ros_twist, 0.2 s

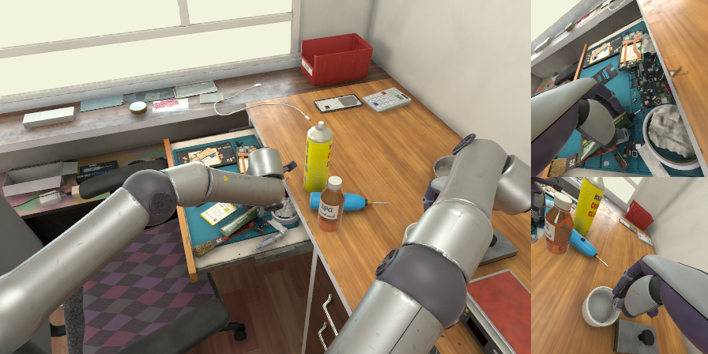R 711 -342 185, 1 1 -100, 87 50 1, 7, tips 16 43 136, 24 65 138, 6 68 137, -11 28 70. L 699 97 23, -1 -16 -99, -40 -91 15, 26, tips 16 -29 137, 24 -72 138, 6 -73 138, -11 -28 70. Camera 52 -275 825, 66 34 -67, 45 -89 -1

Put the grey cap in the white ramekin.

right_twist: {linear: {x: 0.000, y: -0.004, z: -0.004}, angular: {x: 0.00, y: 0.00, z: 0.00}}
right_gripper: {position: 0.000}
right_thumb: {thumb_x: 0.005, thumb_y: -0.014, thumb_z: 0.006}
right_index: {index_x: 0.000, index_y: 0.007, index_z: 0.001}
right_middle: {middle_x: 0.000, middle_y: 0.008, middle_z: 0.003}
right_ring: {ring_x: 0.000, ring_y: 0.000, ring_z: 0.000}
left_twist: {linear: {x: 0.002, y: 0.001, z: -0.005}, angular: {x: 0.00, y: 0.00, z: 0.00}}
left_gripper: {position: 0.027}
left_thumb: {thumb_x: -0.009, thumb_y: 0.087, thumb_z: 0.020}
left_index: {index_x: 0.000, index_y: -0.050, index_z: 0.010}
left_middle: {middle_x: 0.000, middle_y: -0.050, middle_z: 0.015}
left_ring: {ring_x: 0.000, ring_y: 0.000, ring_z: 0.000}
